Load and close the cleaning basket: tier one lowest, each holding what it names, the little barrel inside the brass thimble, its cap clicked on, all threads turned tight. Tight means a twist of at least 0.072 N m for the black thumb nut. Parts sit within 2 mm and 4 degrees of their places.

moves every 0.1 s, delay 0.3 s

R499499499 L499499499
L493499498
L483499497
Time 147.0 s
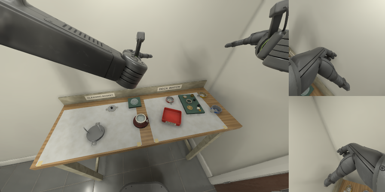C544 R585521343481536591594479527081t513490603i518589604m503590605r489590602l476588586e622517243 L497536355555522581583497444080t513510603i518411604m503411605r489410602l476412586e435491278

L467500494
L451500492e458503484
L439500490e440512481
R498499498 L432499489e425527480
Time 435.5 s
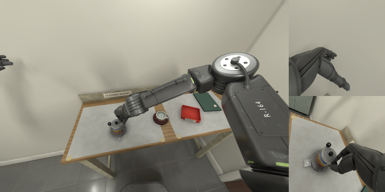C544 R474606318500600500419500559005t514526605i513551606m505537557r492534551l482534546e563534311 L373536337555522581583497444080t513510603i518411604m503410605r489410602l476412586e374564224

hold
Rt499503499i500497499
Rt500499500i500499500
Ri500501500
Rt500498500i500502500
Rt500498500i500502500
Rt500497500i499503500
Rt500497500i499504500
Rm500500502r500500502l500500501
Rt499500500l500499503
Ri500500499r500500503l500499503
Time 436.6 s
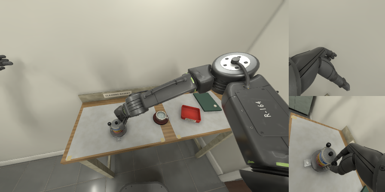C544 R474606318500600499419500559010t513523605i513554606m505537557r492534551l482534546e563534311 L373536337555522581583497444080t513510603i518411604m503410605r489410602l476412586e374564224

Rm500500502
R502500499501500500500r500500502l500500501
R503500500m500500502l500500501
Rl500500501
Rm500500501r500499501
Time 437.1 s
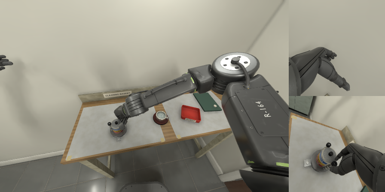C544 R474606318500600499419500559012t513522605i512556605m505537559r492534554l482533548e563534311 L373536337555522581583497444080t513510603i518411604m503410605r489410602l476412586e374564224

Rm500500501
hold
hold
Rt500507499i500496500m500499501
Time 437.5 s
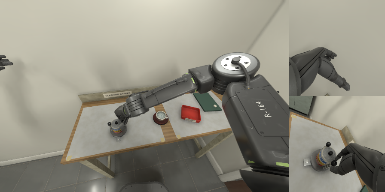C544 R474606318500600500419500559012t513522605i512556605m505537561r492533555l482533550e564534311 L373536337555522581583497444080t513510603i518411604m503410605r489410602l476412586e374564224

hold
Rm500500501
Rt501500500i500496500
Rt500503499i500497499
Rt501508498i501493498m500500497r500500498l501500498
Ri501494498
Rt501509498r500500497
Rm500500497l500500498
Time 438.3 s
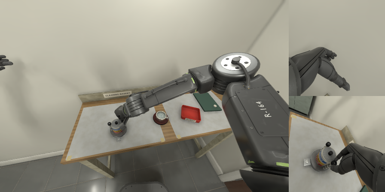C544 R474606318500600500419500559006t513526605i513553605m505537562r492533555l482533550e564534311 L373536337555522581583497444080t513510603i518411604m503410605r489410602l476412586e374564224

Rr500500498
Rm500500497r500500498l500500498
hold
Rm500500497r500500498l500501498
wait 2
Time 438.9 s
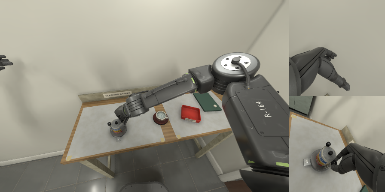C544 R474606318500600500419500559005t513527605i513553605m505537557r492533551l482533546e564534311 L373536337555522581583497444080t513510603i518411604m503410605r489410602l476412586e374564224

hold
Rr500501499l500501499
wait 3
Rt501503499i501497499m500500501r500500501l500500501
Rt500496500i500504500m500500502r500499502
Rt498495500i501505500m500500503r500499503l500499502
Rt494497500i505503500
Rt490501500i509499500m500500502r500500502l500499502
Rt489505500i511495500m500500502
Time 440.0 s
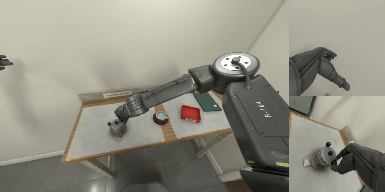C544 R474606318500600500419500559006t513526605i513554605m506537555r492534550l482535544e564534311 L373536337555522581583497444080t513510603i518411604m503410605r489410602l476412586e374564224

Rt492507500i507494500r500500502
Rt499508500i502493500l501500501
Rt505509499i497491498m500500501
Rt508510499i495490498
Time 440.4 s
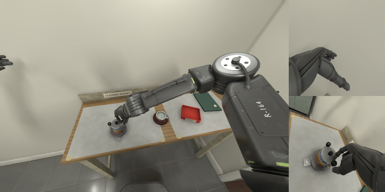C544 R474606318500600500419500559009t503525605i522555605m506537558r492533552l482534546e564534311 L373536337555522581583497444080t513510603i518411604m503410605r489410602l476412586e374564224

Rt508505499i496494498
hold
Rt507504499i496496498r500500501l500500501
Rt508505499i496495498m500500501
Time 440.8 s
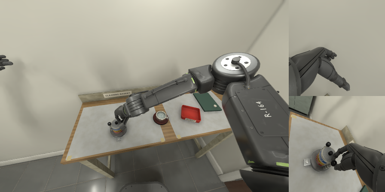C544 R474606318500600500419500559000t503533605i523547605m506537560r492533554l482534547e564534311 L373536337555522581583497444080t513510603i518411604m503410605r489410602l476412586e374564224

Rt508505498i495495497
Rt509506498i496494497
Rt509507497i496494497
Ri497493498
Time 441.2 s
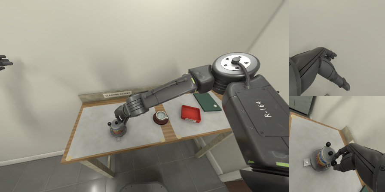C544 R474606318500600500419500559000t505531605i520549605m506537560r492533554l482534548e564534311 L373536337555522581583497444080t513510603i518411604m503410605r489410602l476412586e374564224

Rt507509497
Rt503499500i498502500
Rt502496500i499505500
Rt501495500i499505500
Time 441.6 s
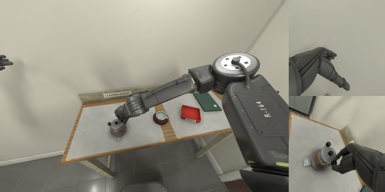C544 R474606318500600500419500559004t511528605i514552605m506537561r492533555l482534548e564534310 L373536337555522581583497444080t513510603i518411604m503410605r489410602l476412586e374564224

Rt497497500i502504500
Rt492500500i508500500
Rt488504500i512496500
Rt489506500i511494500
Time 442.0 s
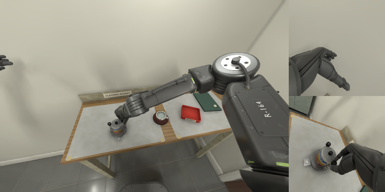C544 R474606318500600500419500559009t513525605i513556605m506537561r492533555l482534548e564534311 L373536337555522581583497444080t513510603i518411604m503410605r489410602l476412586e374564224

Rt495507500i505493500
Rt502509499i498492498
Rt507510499i494490498
Rt508506499i495493498
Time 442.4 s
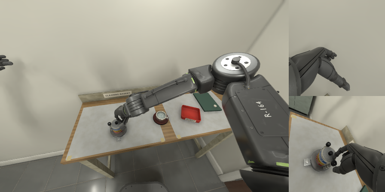C544 R474606318500600500419500559007t502526605i524554605m506537561r492533555l482534548e564534311 L373536337555522581583497444080t513510603i518411604m503410605r489410602l476412586e374564224

hold
Rt507504500i497495498
Rt508504499i496495498
Rt509505498i496495497
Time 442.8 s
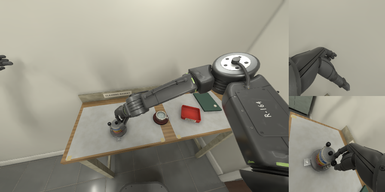C544 R474606318500600500419500559000t503533605i522548605m506537561r492533555l482534548e564534311 L373536337555522581583497444080t513510603i518411604m503410605r489410602l476412586e374564224

Rt509506498i496494497
Rt509507497i496494497
Ri496493498
Rt507508498
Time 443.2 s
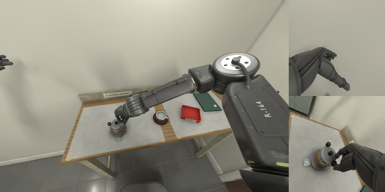C544 R474606318500600500419500559001t506530605i519550605m506537561r492533555l482534548e564534311 L373536337555522581583497444080t513510603i518411604m503410605r489410602l476412586e374564224

Rt503499500i498501500
Rt502497500i499503500
Rt502495500i500505500
Rt500496500i501504500
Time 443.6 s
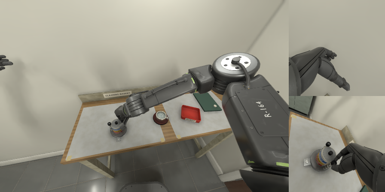C544 R474606318500600500419500559004t512528605i513552605m506537561r492533555l482534548e564534310 L373536337555522581583497444080t513510603i518411604m503410605r489410602l476412586e374564224

Rt494498500i506502500
Rt489503500i510498500
Rt487506500i511495500
Rt492507500i507494500
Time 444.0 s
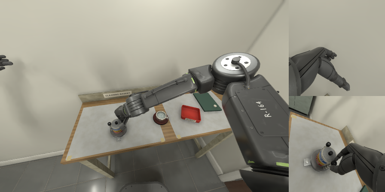C544 R474606318500600500419500559010t513524605i513556605m506537561r492533555l482534548e564534311 L373536337555522581583497444080t513510603i518411604m503410605r489410602l476412586e374564224

Rt499508499i501492499
Rt506510499i496491498
Rt508510498i495490497
Rt508505499i496494498
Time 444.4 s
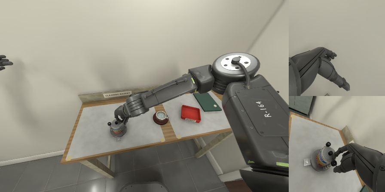C544 R474606318500600500419500559005t500527605i525553605m506537561r492533555l482534548e564534311 L373536337555522581583497444080t513510603i518411604m503410605r489410602l476412586e374564224

Ri496495498
Rt508504499
Rt508505499i496495498
Rt509506498i496495497
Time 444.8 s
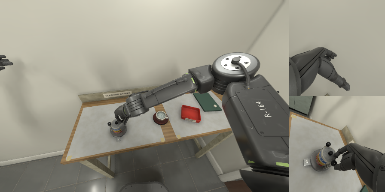C544 R474606318500600500419500559000t503532605i522548605m506537561r492533555l482534548e564534311 L373536337555522581583497444080t513510603i518411604m503410605r489410602l476412586e374564224

Rt509506498i495494498
Rt509507497
Rt508508498i497493498
hold
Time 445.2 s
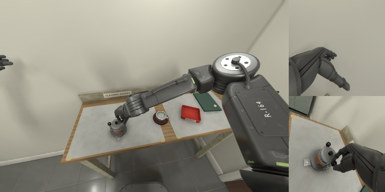C544 R474606318500600500419500559001t506530605i519550605m506537561r492533555l482534548e564534311 L373536337555522581583497444080t513510603i518411604m503410605r489410602l476412586e374564224

Rt503498500i498502500
Rt502495500i499505500
hold
Rt497497500i504503500
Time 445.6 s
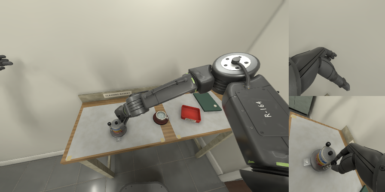C544 R474606318500600500419500559004t511528605i513552605m506537561r492533555l482534548e564534310 L373536337555522581583497444080t513510603i518411604m503410605r489410602l476412586e374564224

Rt491501500i509500500
Rt487505500i512496500
Rt490507499i509494499
Rt496508499i503493499
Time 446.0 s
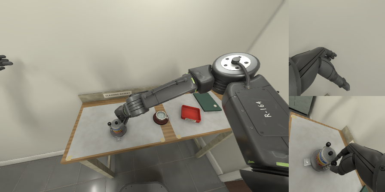C544 R474606318500600500419500559011t513523605i513556605m506537561r492533555l482534548e564534311 L373536337555522581583497444080t513510603i518411604m503410605r489410602l476412586e374564224

Rt504509499i498491498
Rt507509499i495490498
Rt508505500i496494499
hold
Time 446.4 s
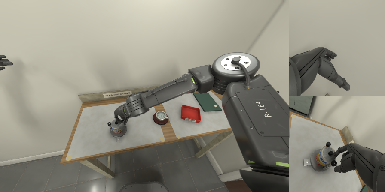C544 R474606318500600500419500559002t500529604i525551605m506537561r492533555l482534548e564534311 L373536337555522581583497444080t513510603i518411604m503410605r489410602l476412586e374564224

Rt507504499i496495498
Rt508505499
Rt508505498i495495497
Rt509506498i495495497
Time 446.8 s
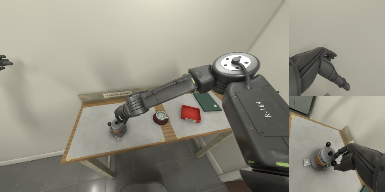C544 R474606318500600500419500559000t504532605i522548605m506537561r492533555l482534548e564534311 L373536337555522581583497444080t513510603i518411604m503410605r489410602l476412586e374564224

Rt509507497i495494497
Rt509508498
hold
Rt504499500i499501500
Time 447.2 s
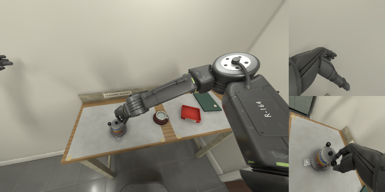C544 R474606318500600500419500559002t506529605i517551605m506537561r492533555l482534548e564534311 L373536337555522581583497444080t513510603i518411604m503410605r489410602l476412586e374564224

Rt503496499i499504500
Rt502495499i499505500
Rt499497500i502504500
R501500499t492499500i506501500
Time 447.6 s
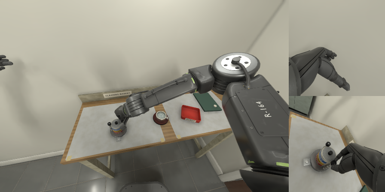C544 R474606318500600500419500559005t512527605i513552605m506537561r492533555l482534548e564534310 L373536337555522581583497444080t513510603i518411604m503410605r489410602l476412586e374564224

Rt488503500i511497500
Rt488506500i511494500
Rt493507500i506494500
Rt501509500i500492499
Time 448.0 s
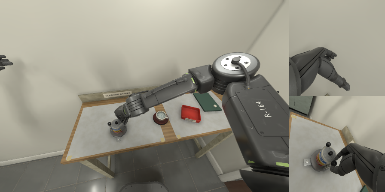C544 R474606318500600500419500559011t511523605i515557605m506537561r492533555l482534548e564534311 L373536337555522581583497444080t513510603i518411604m503410605r489410602l476412586e374564224

Rt506510499i495491498
Rt508509499i495491498
Rt507505500i496495499
Rt508504499
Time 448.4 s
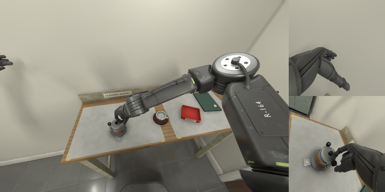C544 R474606318500600500419500559001t500530605i525550605m506537561r492533555l482534548e564534311 L373536337555522581583497444080t513510603i518411604m503410605r489410602l476412586e374564224

Rt508504499i496496498
Rt508505498i496495497
Rt509506498i496495497
Ri496494497
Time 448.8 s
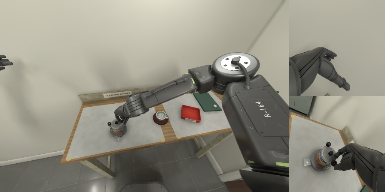C544 R474606318500600500419500559000t504532605i521548605m506537561r492533555l482534548e564534311 L373536337555522581583497444080t513510603i518411604m503410605r489410602l476412586e374564224

Rt508507498i496493498
Rt507508497
Rt506509497
Rt503498500i499503500
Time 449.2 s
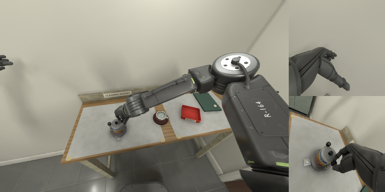C544 R474607318500600500419500559003t508529605i517551605m506537561r492533555l482534548e564534311 L373536337555522581583497444080t513510603i518411604m503410605r489410602l476412586e374564224

Rt502495500i499505500
Rt500495500i500505500
Rt495498500i505503500
Rt490502500i510499500
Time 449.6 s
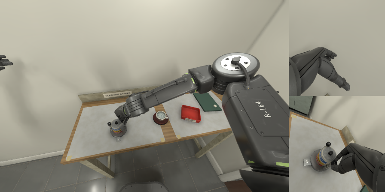C544 R474607318500600500419500559005t512527605i513552605m506537561r492533555l482534548e564534311 L373536337555522581583497444080t513510603i518411604m503410605r489410602l476412586e374564224

Rt488505500i512495500
Rt491507499i508494499
Rt498508499i502493499
Rt504509499i496491498
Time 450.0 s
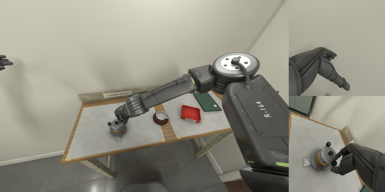C544 R474606318500600500419500559011t509523605i517557605m506537561r492533555l482534548e564534311 L373536337555522581583497444080t513510603i518411604m503410605r489410602l476412586e374564224

Rt508509499i495490498
Rt508505500i496494499
hold
Ri496495498
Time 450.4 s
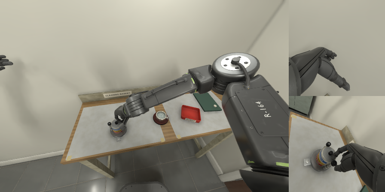C544 R474606318500600500419500559000t502531604i524549604m506537561r492533555l482534548e564534311 L373536337555522581583497444080t513510603i518411604m503410605r489410602l476412586e374564224

Rt508505498i496495497
Rt508505498i495495497
Rt509506497i495494497
Rt509507498
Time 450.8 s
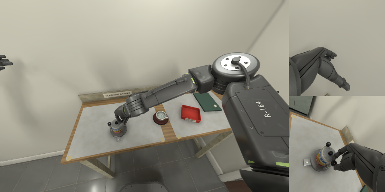C544 R474606318500600500419500559000t504531605i521549605m506537561r492533555l482534548e564534311 L373536337555522581583497444080t513510603i518411604m503410605r489410602l476412586e374564224

Ri497493498
Rt506509498
Rt503499500i499502500
Rt502496500i499505500
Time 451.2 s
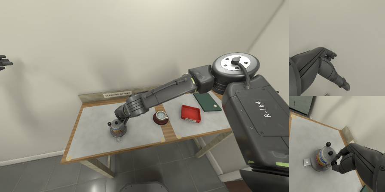C544 R474607318500600500419500559004t510528605i515552605m506537561r492533555l482534548e564534311 L373536337555522581583497444080t513510603i518411604m503410605r489410602l476412586e374564224

Rt501495500
Rt497497500i502503500
Rt491500500i507500500
Rt487504500i511496500
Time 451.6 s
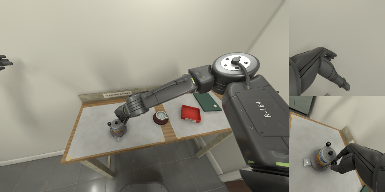C544 R474606318500600500419500559007t513526605i513554605m506537561r492533555l482534548e564534311 L373536337555522581583497444080t513510603i518411604m503410605r489410602l476412586e374564224

Rt489506500i511495500
Rt495507499i505494499
Rt503509499i499492499
Rt507510499i495490498
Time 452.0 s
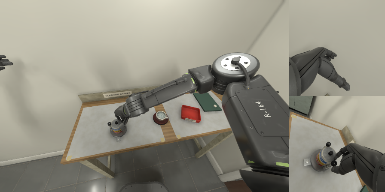C544 R474606318500600500419500559009t506524605i519556605m506537561r492533555l482534548e564534311 L373536337555522581583497444080t513510603i518411604m503410605r489410602l476412586e374564224

Rt508506500
Rt507505499i496495498
Rt508504499
Ri496495498
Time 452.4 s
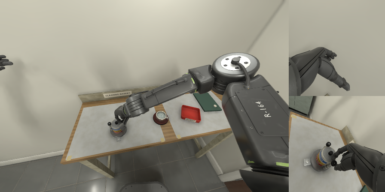C544 R474606318500600500419500559000t502532605i523548605m506537561r492533555l482534548e564534311 L373536337555522581583497444080t513510603i518411604m503410605r489410602l476412586e374564224

Rt508505498i496495497
Rt509506498i496495498
Rt509507497i495494497
Rt509508498
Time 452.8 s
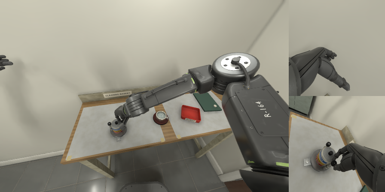C544 R474606318500600500419500559000t505530605i520549605m506537561r492533555l482534548e564534311 L373536337555522581583497444080t513510603i518411604m503410605r489410602l476412586e374564224

hold
Rt504499500i499501500
Rt503497499i499503500
Rt502495499i499505500
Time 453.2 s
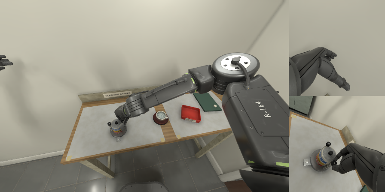C544 R474607318500600500419500559004t509528605i514552605m506537561r492533555l482534548e564534310 L373536337555522581583497444080t513510603i518411604m503410605r489410602l476412586e374564224

Rt500496500i501504500
Rt494498500i506502500
Rt488503500i510498500
Rt487506500i511494500
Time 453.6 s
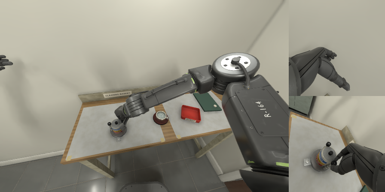C544 R474606318500600500419500559008t513525604i513555605m506537561r492533555l482534548e564534311 L373536337555522581583497444080t513510603i518411604m503410605r489410602l476412586e374564224

Rt492507500i507493500
Rt500508500i501492499
Rt506510499i496491498
Rt508510499i495491498
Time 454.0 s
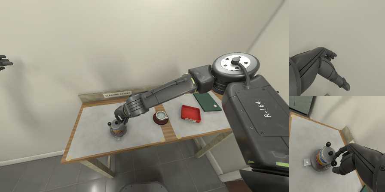C544 R474606318500600500419500559008t503525605i522555605m506537561r492533555l482534548e564534311 L373536337555522581583497444080t513510603i518411604m503410605r489410602l476412586e374564224

Rt507505500i496495499
Rt507504499
Rt508504499i497496498
Rt508505498i496495497
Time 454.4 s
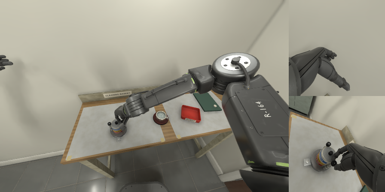C544 R474606318500600500419500559000t503532605i522548605m506537561r492533555l482534548e564534311 L373536337555522581583497444080t513510603i518411604m503410605r489410602l476412586e374564224

Rt509505498i496495497
Rt509506498i495495498
Rt509507498i496494498
Ri497493498
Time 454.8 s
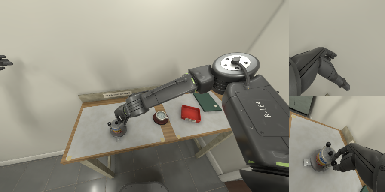C544 R474606318500600500419500559000t505530605i520549605m506537561r492533555l482534548e564534311 L373536337555522581583497444080t513510603i518411604m503410605r489410602l476412586e374564224

hold
Rt503498500i498502500
Rt502496500i498505500
Rt501496500i499505500
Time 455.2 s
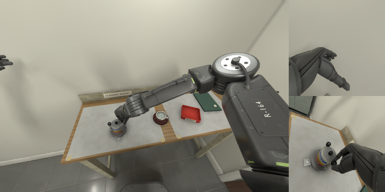C544 R474606318500600500419500559004t511528605i514552605m506537561r492533555l482534548e564534311 L373536337555522581583497444080t513510603i518411604m503410605r489410602l476412586e374564224

Rt496497500i503503500
Rt491501500i509499500
Rt488504500i512496500
Rt490507499i509494499
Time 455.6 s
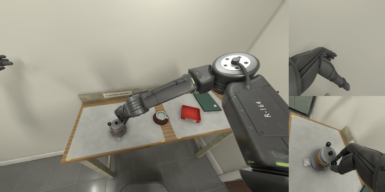C544 R474606318500600500419500559009t513524605i512556605m506537561r492533555l482534548e564534311 L373536337555522581583497444080t513510603i518411604m503410605r489410602l476412586e374564224

Rt496508499i503493499
Rt504509499i498492498
Rt507509499i495491498
Rt508505500i496494499
